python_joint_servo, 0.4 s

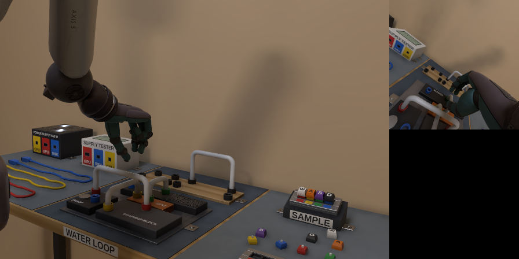R joints 32 36 53 141 20 -45 -39, 450 133 134, 32 9 -94, 91 26 33, 21, tips 15 29 124, 23 64 125, 6 65 125, -10 41 63, -22 40 57. Torso joints 691. Camera 20 -558 328, 65 74 -17, 75 -66 4
arm.servo_j([0.557, 0.624, 0.923, 2.453, 0.349, -0.782, -0.673])
arm.gripper.move(0.021)
arm.move_thumb(0.015, 0.029, 0.124)
arm.move_index(0.023, 0.064, 0.125)
arm.move_middle(0.006, 0.065, 0.125)
arm.move_ring(-0.010, 0.041, 0.063)
arm.move_little(-0.022, 0.040, 0.057)
torso.move(0.691)

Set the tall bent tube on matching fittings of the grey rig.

arm.servo_j([0.542, 0.680, 0.842, 2.121, 0.367, -0.507, -0.790])
arm.move_ring(-0.010, 0.041, 0.066)
arm.move_little(-0.022, 0.039, 0.059)
